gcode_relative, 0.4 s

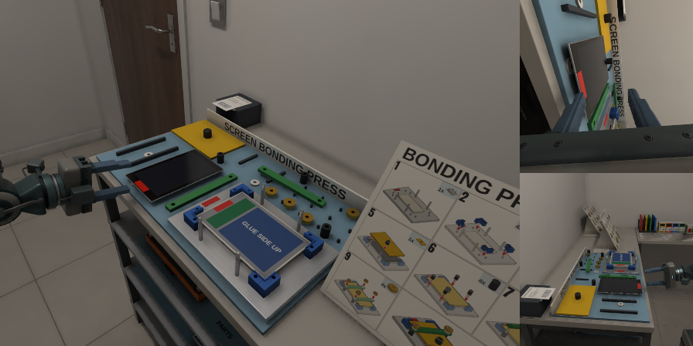R 623 132 891, 98 -6 -20, 20 -5 98, 56. Base. Camera 403 -456 1323, 62 54 -58, 69 -72 7

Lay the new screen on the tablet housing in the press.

G91 G1 X-4.1 Y4.8 Z-5.6 A-1.6 B-1.6 C1.3 S56.3
